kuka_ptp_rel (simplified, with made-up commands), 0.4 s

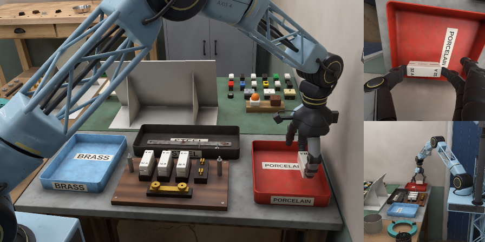R joints 47 48 -2 80 3 53 -57, 582 -595 72, 0 0 -100, 99 12 0, 77, tips 0 -52 176, 30 95 176, 0 48 178, -30 95 176. Torso joints 469. Camera -278 -450 686, 84 20 -50, 20 -98 -6

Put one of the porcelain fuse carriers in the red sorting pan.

PTP_REL {A1 -0.05, A2 0.92, A3 0.04, A4 0.04, A5 0.03, A6 -0.93, A7 0.06}
GRIP(61.7)
